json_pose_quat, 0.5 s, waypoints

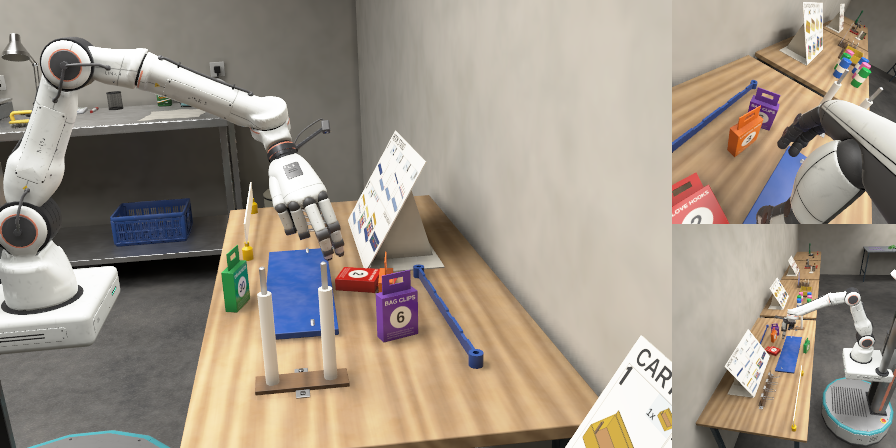R 693 -100 146, 24 5 -97, 14 -99 -1, 88, tips 21 12 177, 34 121 178, 9 121 178, -14 57 93, -31 56 85. Base. Camera 607 -1439 616, 8 95 -31, 99 -10 -5
{"arm": {"position": [0.693, -0.100, 0.146], "rotation": [0.015, -0.990, -0.066, -0.122], "gripper": 0.088, "thumb": [0.021, 0.012, 0.177], "index": [0.034, 0.121, 0.178], "middle": [0.009, 0.121, 0.178], "ring": [-0.014, 0.057, 0.093], "little": [-0.031, 0.056, 0.085]}, "base": [0.000, 0.000, 0.000]}

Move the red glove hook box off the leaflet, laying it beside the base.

{"arm": {"position": [0.758, -0.001, 0.092], "rotation": [-0.033, -0.966, 0.182, -0.182], "little": [-0.030, 0.056, 0.085]}}
